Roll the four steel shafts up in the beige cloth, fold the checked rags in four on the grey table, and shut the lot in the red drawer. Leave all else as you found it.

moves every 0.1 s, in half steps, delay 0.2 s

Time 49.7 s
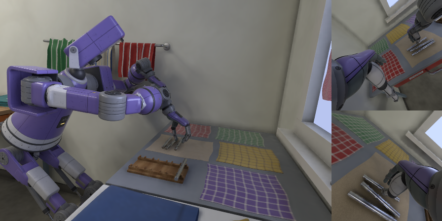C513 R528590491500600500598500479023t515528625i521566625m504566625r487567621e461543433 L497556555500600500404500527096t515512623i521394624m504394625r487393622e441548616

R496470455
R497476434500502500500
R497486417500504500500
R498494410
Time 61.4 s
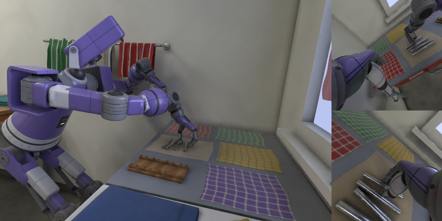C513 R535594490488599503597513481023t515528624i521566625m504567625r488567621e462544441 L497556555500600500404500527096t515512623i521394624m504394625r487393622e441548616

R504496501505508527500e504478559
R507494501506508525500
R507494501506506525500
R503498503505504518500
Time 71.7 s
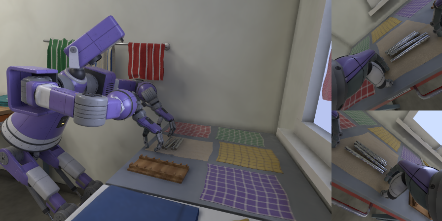C513 R496595475500600500596500472030t515524624i520569625m504569625r488570621e450542409 L510595523500600500404500528030t515475624i521431625m504431625r488430622e463544603

hold
hold
hold
hold
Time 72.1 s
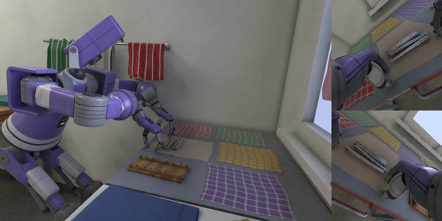C513 R496595475500600500596500472030t515524624i520569625m504569625r488570621e450542409 L510595523500600500404500528030t515475624i521431625m504431625r488430622e463544603

hold
hold
hold
hold
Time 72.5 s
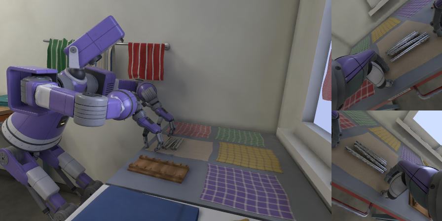C513 R496595475500600500596500472030t515524624i520569625m504569625r488570621e450542409 L510595523500600500404500528030t515475624i521431625m504431625r488430622e463544603

hold
hold
hold
hold
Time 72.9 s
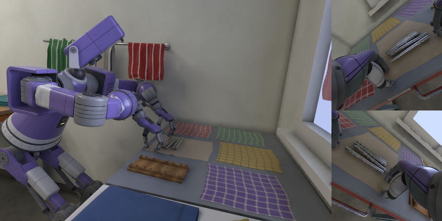C513 R496595475500600500596500472030t515524624i520569625m504569625r488570621e450542409 L510595523500600500404500528030t515475624i521431625m504431625r488430622e463544603

hold
hold
hold
hold
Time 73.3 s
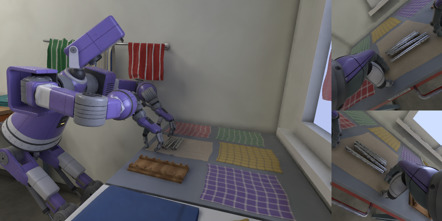C513 R496595475500600500596500472030t515524624i520569625m504569625r488570621e450542409 L510595523500600500404500528030t515475624i521431625m504431625r488430622e463544603

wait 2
R500494500
R500486500
R501476501501500501500
R501466504504500501500
R503458511513502504500
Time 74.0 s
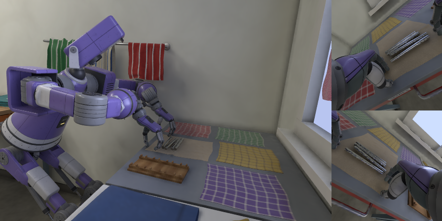C513 R496593475500600500596500472030t515524624i520569625m504569625r488570621e451541409 L510595523500600500404500528030t515475624i521431625m504431625r488430622e463544603

R503458520519502507500
R505458527526504508500
R505460532530504509500
R506462534533504512500
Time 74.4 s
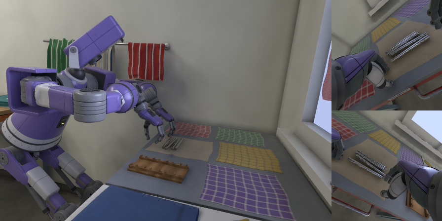C513 R497584479496599512595507471030t515524624i520569625m504569625r488570621e450538408 L510595523500600500404500528030t515475624i521431625m504431625r488430622e463544603

R506460534533504512500
R506460531533504512500
R505458530534504511500
R503454525534502511500
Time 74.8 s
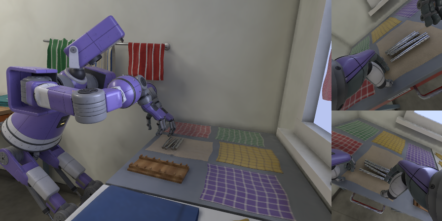C513 R498576487489593535593522471030t515524624i520569625m504569625r488570621e450539408 L510595523500600500404500528030t515475624i521431625m504431625r488430622e463544603

R502446524533502509500
R500438520533500509500
R500434517534500508500
R499432513534500508500
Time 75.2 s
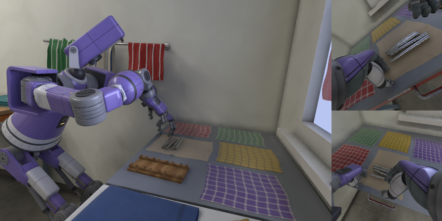C513 R498565493483582555591534477030t515524624i520569625m504569625r488570621e449540407 L510595523500600500404500528030t515475624i521431625m504431625r488430622e463544603

R499428510534500508500
R499428510534498508500
R499428510534498508500
R497428509534498508500
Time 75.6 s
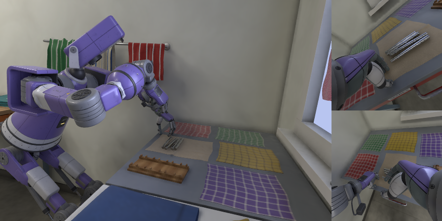C513 R497549496479565573589544487030t515524624i520569625m504569625r488570621e448540406 L510595523500600500404500528030t515475624i521431625m504431625r488430622e463544603

R496426504534498508500
R496426499534498508500
R494422492533496507500
R494422483534496505500
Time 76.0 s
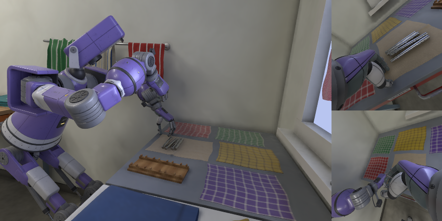C513 R497533497475544586586550499030t515524624i520569625m504569625r488570621e448541405 L510595523500600500404500528030t515475624i521431625m504431625r488430622e463544603

R491420478535494504500
R490422476534494505500
R491422478534496505500
R491430480530496504500
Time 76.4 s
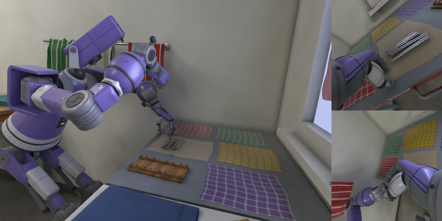C513 R495516493471522593585551515030t515524624i520569625m504569625r488570621e447542404 L510595523500600500404500528030t515475624i521431625m504431625r488430622e463544603

R491440483527496504500
R493448487523496502500
R496460490517498503500
R497472492511498503500
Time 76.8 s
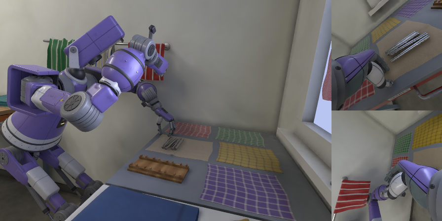C513 R493502490468503595583549527030t515524624i520569625m504569625r488570621e447543404 L510595523500600500404500528030t515475624i521431625m504431625r488430622e463544603

R497482494509498503500
R500492497
hold
hold
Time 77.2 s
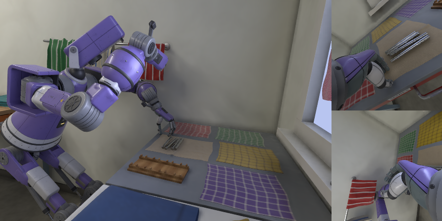C513 R492498489467496594582549530030t515524624i520569625m504569625r488570621e447543404 L510595523500600500404500528030t515475624i521431625m504431625r488430622e463544603

hold
L500488500
L499476501
L496466501e497480506
L492466503e497474503
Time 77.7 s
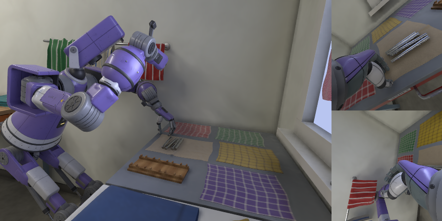C513 R492498489467496594582549531030t515524624i520569625m504569625r488570621e447543404 L510593523500600500404500528030t515475624i521431625m504431625r488430622e463543603

L493476502e499482501
Le500492500
hold
hold
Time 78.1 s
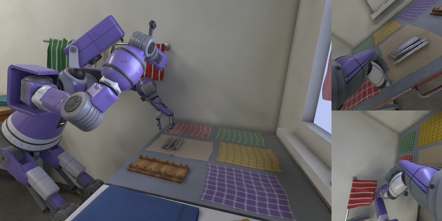C513 R492498489467496594582549531030t515524624i520569625m504569625r488570621e447543404 L509588524500600500404500528030t515475624i521431625m504431625r488430622e462539603

hold
hold
B499499500
B494495500
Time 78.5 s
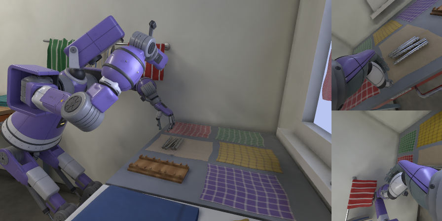C513 R492498489467496594582549530030t515524624i520569625m504569625r488570621e447543404 L509588524500600500404500528030t515475624i521431625m504431625r488430622e462539603

B486488500
R496498499501500499500 B477479499
B470473499
B465468499
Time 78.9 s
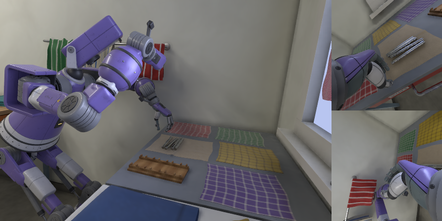C513 R487498486467496594582549531030t515524624i520570625m504569625r488570621e441543401 L503589521500600500404500528030t515475624i521431625m504431625r488430622e456539600

B463466500
B464467499
B467470499
B471474499
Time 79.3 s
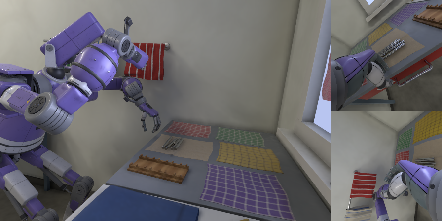C513 R468497476467496594582548531030t515524624i520569625m504569625r488570621e423544392 L485588511500600500404500528030t515475624i521431625m504431625r488430622e439539591

B478480500
B486488500
hold
hold
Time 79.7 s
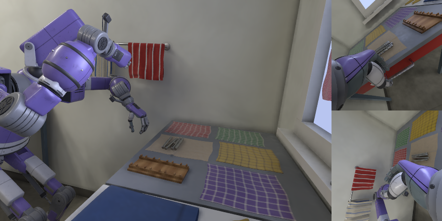C513 R456497470467496594582548530030t515524624i520569625m504569625r488570621e411544386 L473588505500600500404500529030t515475624i521431625m504431625r488430622e427539585

hold
hold
hold
hold
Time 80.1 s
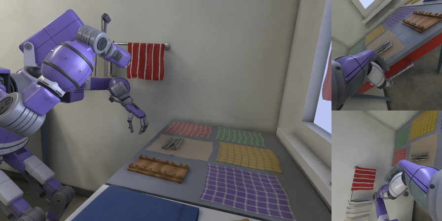C513 R457498471467496594582548530030t515524624i520569625m504569625r488570621e411544386 L474588506500600500404500529030t515475624i521431625m504431625r488430622e427539586

hold
hold
hold
hold
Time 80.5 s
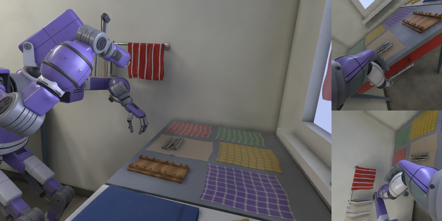C513 R457498471467496594582548530030t515524624i520569625m504569625r488570621e411544386 L473588506500600500404500529030t515475624i521431625m504431625r488430622e427539586

hold
hold
hold
hold
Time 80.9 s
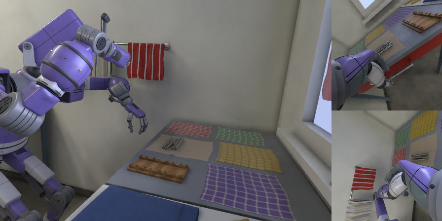C513 R457498471467496594582548530030t515524624i520569625m504569625r488570621e411544386 L473588506500600500404500529030t515475624i521431625m504431625r488430622e427539586

hold
hold
hold
hold
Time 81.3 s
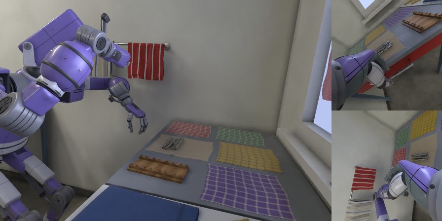C513 R457498471467496594582548530030t515524624i520569625m504569625r488570621e411544386 L473588506500600500404500529030t515475624i521431625m504431625r488430622e427539586

hold
hold
hold
hold
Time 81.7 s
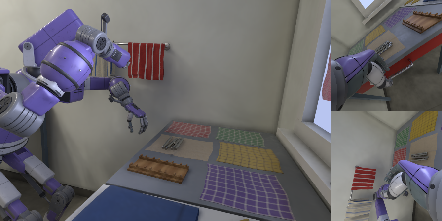C513 R457498471467496594582548530030t515524624i520569625m504569625r488570621e411544386 L473588506500600500404500529030t515475624i521431625m504431625r488430622e427539586

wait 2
L501494499
L506486497501502496500
L511476497500502492500
L513466496500502489500
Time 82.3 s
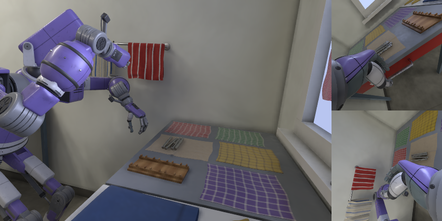C513 R457498471467496594582548530030t515524624i520569625m504569625r488570621e411544386 L474588506500600500404500529030t515475624i521431625m504431625r488430622e427539585

L515454495501504487500e503480497
L518444493503506483500e503468497
L520434494504506482500
L520424494504504479500
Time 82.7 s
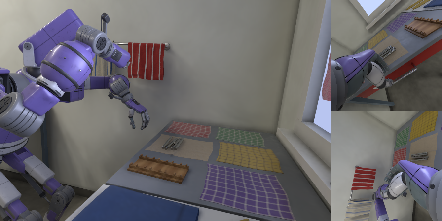C513 R457498471467496594582548530030t515524624i520569625m504569625r488570621e411544386 L477580505508600501405508531030t515475624i521431625m504431625r488430622e428535585

Re500502500 L518414495502504477500e500466497
L517404494504506473500e494456500
L513396496504506470500e491450497
L510390498505504469500e490454499
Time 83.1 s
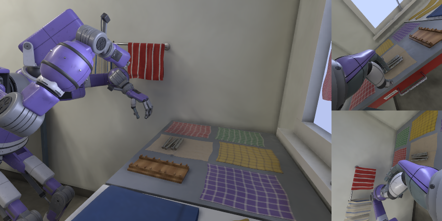C513 R457498471467496594582548530030t515524624i520569625m504569625r488570621e411544386 L481563504524597502409522535030t515475624i521431625m504431625r488430622e428528584

L507380504508502466500e487452499
L507378518512496462500e482448499
L513368538518488453500e475448503
L512364556520480450500e472456506
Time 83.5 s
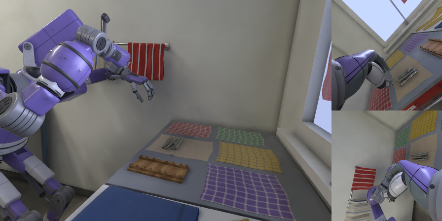C513 R457498471467496594582548530030t515524624i520569625m504569625r488570621e411544386 L484540504546589506417540538030t515475624i521431625m504431625r488430622e425517584

L504358565519474449500e466454506
L493350574519470446500e461456509
L482350585519464443500e456464513
L475348607520458436500e454480519
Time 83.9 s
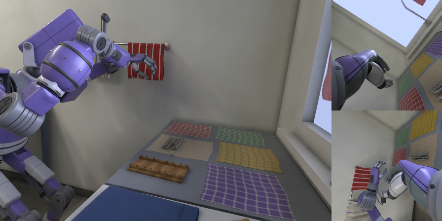C513 R457498471467496594582548530030t515524624i520569625m504569625r488570621e411544386 L487510516571565525430563534030t515475624i521431625m504431625r488430622e418508586

L465352622521452432500e451492525
L454370625520450433500e454506528
L450400613519454440500e462520528
L449430596517460447500e469532529
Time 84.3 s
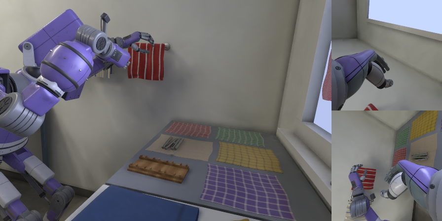C513 R457498471467496594582548530030t515524624i520569625m504569625r488570621e411544386 L481478540580525554455585527030t515475624i521431625m504431625r488430622e408506591

L449450579518464453500e476538527
L449464565518468459500e482540522
L450474552516472463500e485540519
L450482540515474467500e490540516
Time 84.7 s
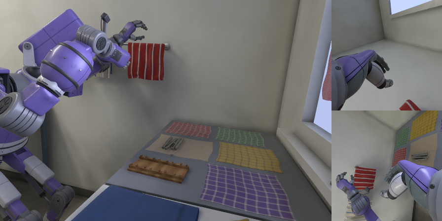C513 R457498471467496594582548530030t515524624i520569625m504569625r488570621e411544386 L470463559565491575481594528030t515475624i521431625m504431625r488430622e403513596

L452488529512478470500e495536511
L458492521511480474500e497530509
L461494515509482476500e497528509
L465498511508484480500e499526507
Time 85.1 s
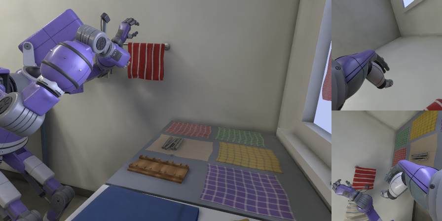C513 R457498471467496594582548530030t515524624i520569625m504569625r488570621e411544386 L459458568547470583497593535030t515475624i521431625m504431625r488430622e401521599

L472500506507488484500e501518501
L477500503504490487500e501516504
L482500502504494490500e499510501
L490502502503496494500e497508503
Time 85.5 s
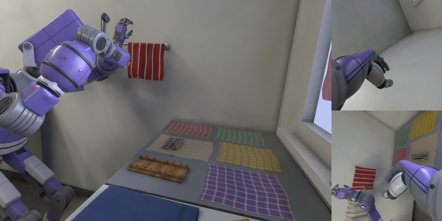C513 R457498471467496594582548530030t515524624i520569625m504569625r488570621e411544386 L452457570534460585506591541030t515475624i521431625m504431625r488430622e401526600

Le500502500
hold
hold
hold
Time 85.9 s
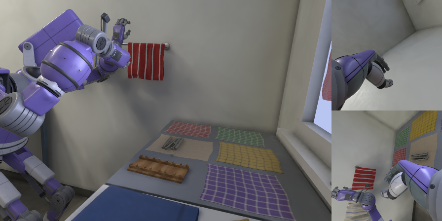C513 R457498471467496594582548530030t515524624i520569625m504569625r488570621e411544386 L450457570530457585508590542030t515475624i521431625m504431625r488430622e401527600

L500502503497500500500t500501500i500499500m500499500r500499500
L500506506494500500500t500507500i500494500m500494500r500494500
L499512513492500500500t500512500i500488500m500488500r500489500
L499516518487498502500t500511500r500489500
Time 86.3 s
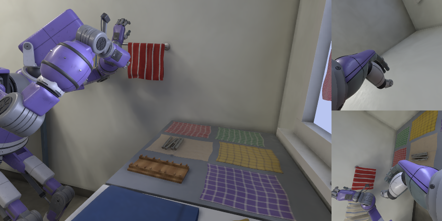C513 R457498471467496594582548530030t515524624i520569625m504569625r488570621e411544386 L450458570530459586508591541033t515477625i521429625m504429625r488428622e401526600

L499522524483498503500
L499526527479498505500m500498500
L498534534473498505500
L499538541470498505500
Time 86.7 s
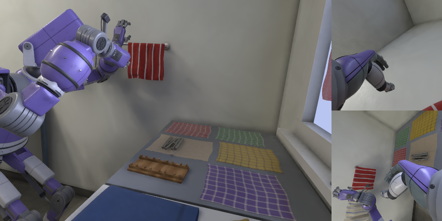C513 R457498471467496594582548530030t515524624i520569625m504569625r488570621e411544386 L450462575530469590506595530054t515488625i521419625m504419625r488418622e402528600

L499542547468498505500
L501540551468496505500
L502534552473496505500
L507524554483498503500
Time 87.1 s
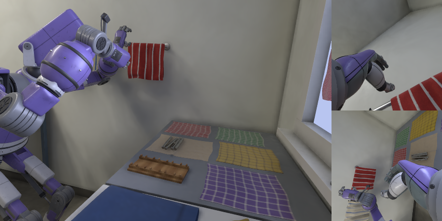C513 R457498471467496594582548530030t515524624i520569625m504569625r488570621e411544386 L450471585529491595502600509055t515488625i521419625m504418625r488417622e403533600

L509516554490500502500
L509510548
L506504537
L506502528
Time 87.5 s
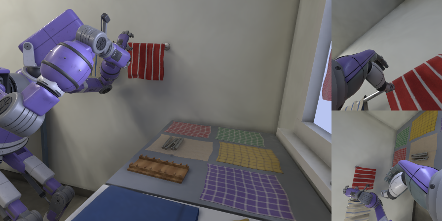C513 R457498471467496594582548530030t515524624i520569625m504569625r488570621e411544386 L451475595528500596500600500055t515488625i521419625m504418625r488417622e407548598

L505502521
L503502514
hold
hold
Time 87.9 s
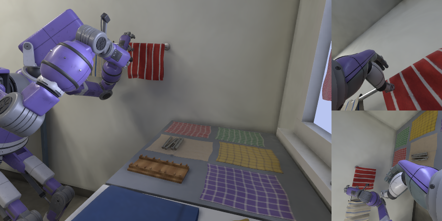C513 R457498471467496594582548530030t515524624i520569625m504569625r488570621e411544386 L452476600528500596500600500055t515488625i521419625m504418625r488417622e407554596

hold
L501500501t500494500i500505500m500505500r500505500
L503500506
L503500511i500505500m500505500r500505500
L505500515t500496500i500505500m500505500r500505500
L506500520t500496500m500504500r500505500
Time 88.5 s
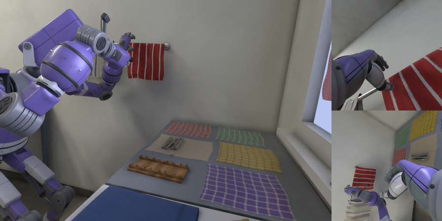C513 R457498471467496594582548530030t515524624i520569625m504569625r488570621e411544386 L453476601528499596500600501046t515483625i521423625m504423625r488422622e407555596

L506500525m500501500
L506502525t501489498i500506499m500503499
L506502525t500498500i500502500m500501500r500502500
L506500523t500501500i500499500r500501500
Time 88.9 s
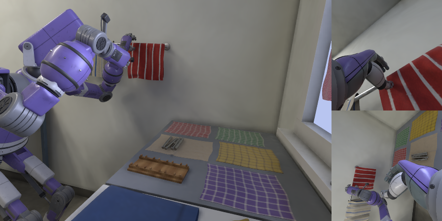C513 R457498471467496594582548530030t515524624i520569625m504569625r488570621e411544386 L454476605528500596500600500037t515479625i521427625m504427625r488427622e407558595

L505500518
L504500513r500499500
L503500508
Le497494503
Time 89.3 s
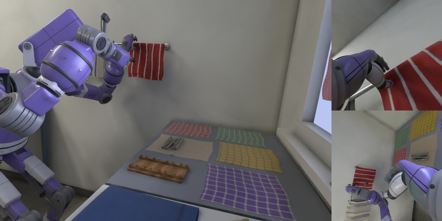C513 R457498471467496594582548530030t515524624i520569625m504569625r488570621e411544386 L455476609528500596500600500035t515478624i521428625m504428625r488428622e407561595

hold
L500500500
hold
hold
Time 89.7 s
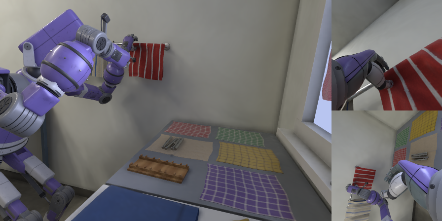C513 R457498471467496594582548530030t515524624i520569625m504569625r488570621e411544386 L455476610528500596500600500036t515478624i521427625m504428625r488427622e406560595

hold
Lt500498500i500502500m500502500r500503500
Lt500495500i500505500m500505500r500505500
Lm500505500r500505500
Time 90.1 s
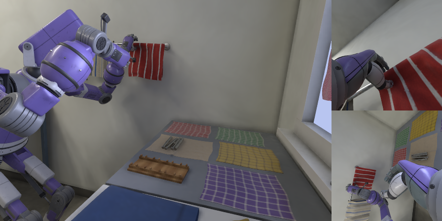C513 R457498471467496594582548530030t515524624i520569625m504569625r488570621e411544386 L455476610528499596500600501036t515478624i521427625m504428625r488427622e406560595

Lt500496500i500505500m500505500r500505500
Lt500496500i500505500m500505500r500505500
Lt500496500i500505500m500505500r500505500
Lt500496500i500505500m500505500r500505500
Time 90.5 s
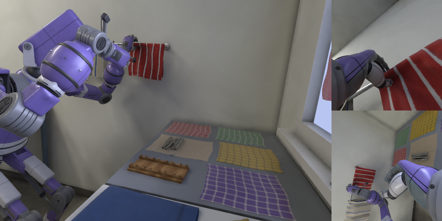C513 R457498471467496594582548530030t515524624i520569625m504569625r488570621e411544386 L455476610528499596500600500025t515474624i521433625m504434625r488434622e406560595

Lt500496500i500505500m500505500r500505500
Lt500496500i500505500m500505500r500505500
Lt499495500i500505500m500505500r500505500
Lt500494500i500505500m500505500r500506500
